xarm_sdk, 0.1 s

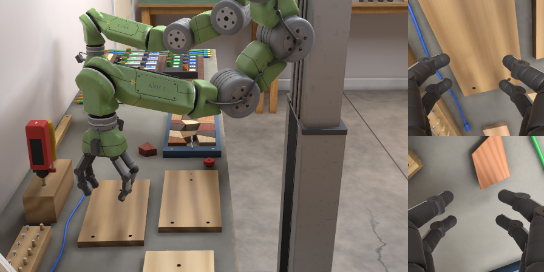R 533 -363 66, 0 1 -100, -54 -84 -1, 54, tips 19 -35 147, 18 35 147, -18 35 146, -18 -35 147. L 397 317 90, 0 0 -100, -96 29 0, 65, tips 19 40 146, 18 -41 147, -18 -41 147, -18 41 147. Base. Camera 189 1386 679, -1 -92 -40, -100 1 0
right.set_servo_cartesian([532.7, -362.9, 65.9, -179.4, 0.3, -32.9])
right.set_gripper_position(367)
right.move_thumb(18.8, -35.1, 146.7)
right.move_index(18.4, 35.4, 146.6)
right.move_middle(-18.4, 34.9, 146.1)
right.move_ring(-18.4, -35.3, 146.9)
left.set_servo_cartesian([396.7, 317.0, 89.7, -179.9, 0.1, -106.9])
left.set_gripper_position(436)
left.move_thumb(18.9, 40.2, 146.3)
left.move_index(18.4, -40.5, 146.9)
left.move_middle(-18.4, -40.7, 147.0)
left.move_ring(-18.4, 40.7, 146.7)
base.move(0.0, 0.0, 0.0)

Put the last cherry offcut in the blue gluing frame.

right.set_servo_cartesian([553.8, -394.9, 64.8, -179.9, -0.1, -22.9])
right.set_gripper_position(371)
right.move_thumb(18.8, -35.3, 146.7)
right.move_index(18.4, 36.1, 146.7)
right.move_middle(-18.4, 34.5, 146.1)
right.move_ring(-18.4, -35.2, 147.0)
left.set_servo_cartesian([396.5, 317.0, 89.7, -179.9, 0.1, -106.9])
left.set_gripper_position(435)
left.move_thumb(18.9, 40.4, 146.3)
left.move_middle(-18.4, -40.3, 147.0)
left.move_ring(-18.4, 40.3, 146.7)
base.move(-0.1, -0.2, 0.0)
